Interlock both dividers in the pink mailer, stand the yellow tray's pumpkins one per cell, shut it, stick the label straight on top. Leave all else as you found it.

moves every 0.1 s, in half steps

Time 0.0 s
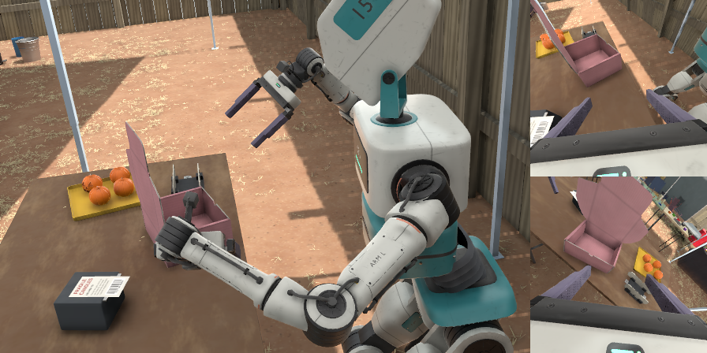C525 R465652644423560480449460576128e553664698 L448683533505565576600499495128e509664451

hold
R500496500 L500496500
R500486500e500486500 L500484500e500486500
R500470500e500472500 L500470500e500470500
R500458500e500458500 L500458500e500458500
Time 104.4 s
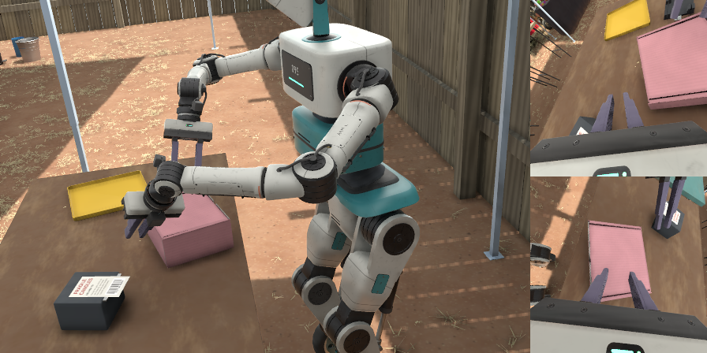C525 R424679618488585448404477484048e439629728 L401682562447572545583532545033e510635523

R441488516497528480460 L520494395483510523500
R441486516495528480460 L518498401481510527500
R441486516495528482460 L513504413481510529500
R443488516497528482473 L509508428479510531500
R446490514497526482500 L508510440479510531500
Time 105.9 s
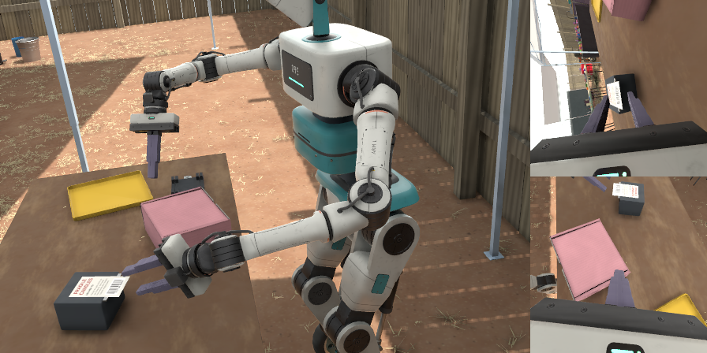C525 R403674624490585448402500519000e438628728 L407689523415541534542591495043e536651519

hold
L482504505
L466506509
L460504510
L466502505
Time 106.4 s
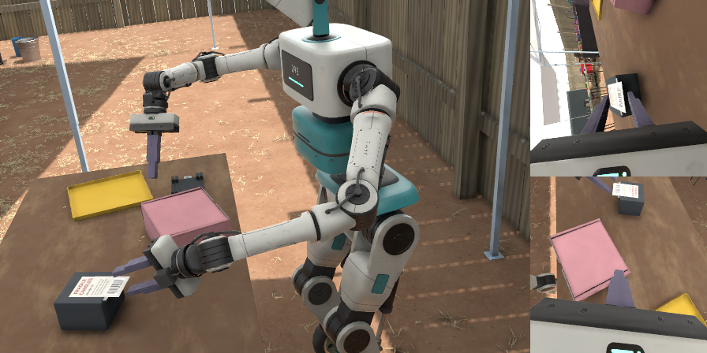C525 R403674624490585448402500519000e438628728 L400689525415541534542591495043e530652521

L480500503
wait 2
L500500500500500500460
L500502500500500500460
L500500500500500500460
hold
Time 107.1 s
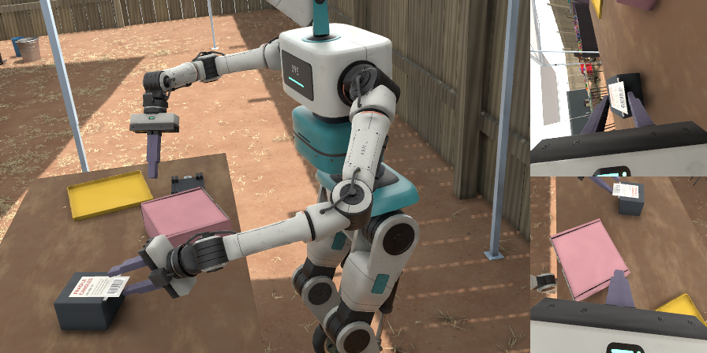C525 R403674624490585448402500519000e438628728 L398689525415541534542591495037e527652522

hold
L500500500500500500473
hold
hold
hold
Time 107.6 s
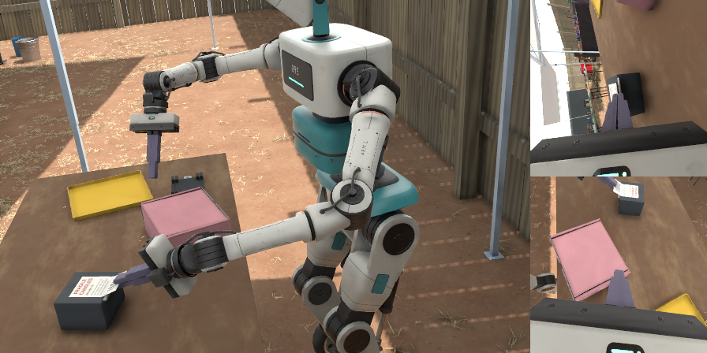C525 R403674624490585448402500519000e438628728 L398689525415541534542591495000e527652522

hold
hold
hold
L500486500500500492500
L500472500499500484500
L502464500499500480500e487448478
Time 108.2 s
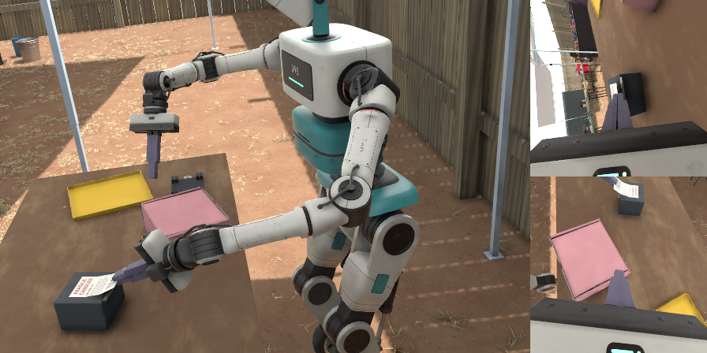C525 R403674624490585448402500519000e438628728 L398686525418546534547588495000e526648520

L504464500497500480500
L504456500497500478500
L506454500497500476500
L510446498497500474500
L514442499497500470500
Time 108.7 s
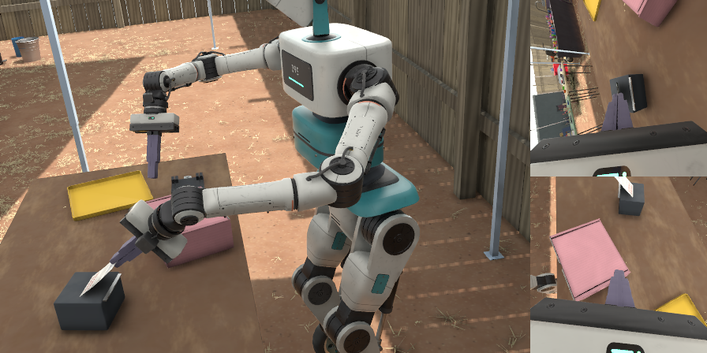C525 R403674624490585448402500519000e438628728 L400674525430564532565576493000e521634517

L518432509497498468500
L523432525497496468500
L526454559499490478500
L527482589500482490500
L528500601500478496500
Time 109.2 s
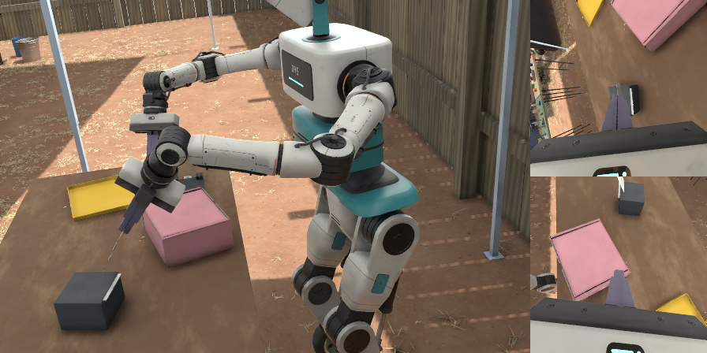C525 R403674624490585448402500519000e438628728 L406661537443578525581559497000e518623516

L526502605502478500500
L524504605502480500500
L526504605502480500500
L526502605502480500500
L526504605502480498500
